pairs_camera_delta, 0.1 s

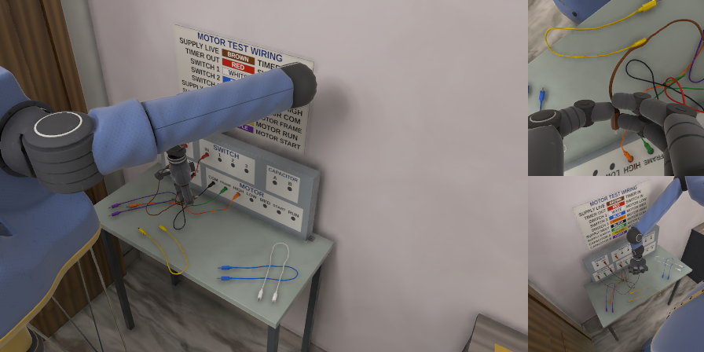R -276 86 1545, 5 77 64, -38 -58 72, 0, tips 0 -14 158, 15 4 159, -15 13 161. Camera 1178, 3 -79 -61

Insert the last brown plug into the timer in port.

position x=-39 y=-38 z=+6 rotation rx=-0.5 ry=+0.1 rz=+0.1 thumb thumb_x=+0 thumb_y=+19 thumb_z=-13 index index_x=+0 index_y=-15 index_z=-9 middle middle_x=+0 middle_y=-18 middle_z=-10
